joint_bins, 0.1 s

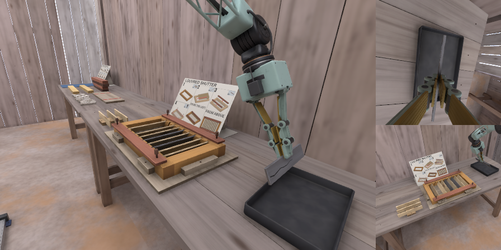R joints 12 62 59 -32 56 1, 1041 -361 144, 3 -45 -89, 7 -89 45, 6. Torso joints 195. Camera 526 -575 388, 58 74 -34, 79 -61 3

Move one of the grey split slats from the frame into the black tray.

129 130 127 128 127 128 0 128
